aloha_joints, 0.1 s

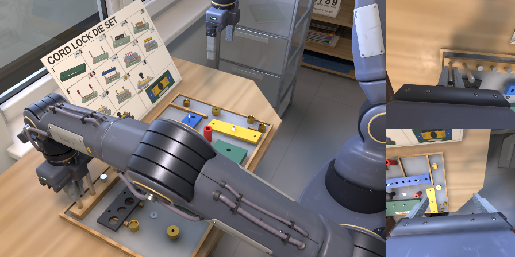R joints -1 27 -5 71 -18 82 -1, 523 -306 211, 0 0 -100, 0 -100 0, 110. L joints 3 52 9 57 -28 75 10, 622 231 82, 0 0 -100, -1 -100 0, 11. Torso joints 425. Base. Camera 147 561 740, 35 -65 -67, -88 -47 0
[0.053, 0.901, 0.153, 0.991, -0.488, 1.307, 0.176, 0.10, -0.026, 0.465, -0.095, 1.240, -0.311, 1.424, -0.015, 1.00, 0.425, 0.000, 0.000, 0.000]

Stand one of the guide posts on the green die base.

[0.040, 0.867, 0.184, 0.939, -0.496, 1.400, 0.172, 0.00, -0.026, 0.464, -0.095, 1.241, -0.311, 1.424, -0.015, 1.00, 0.425, 0.000, 0.000, 0.000]
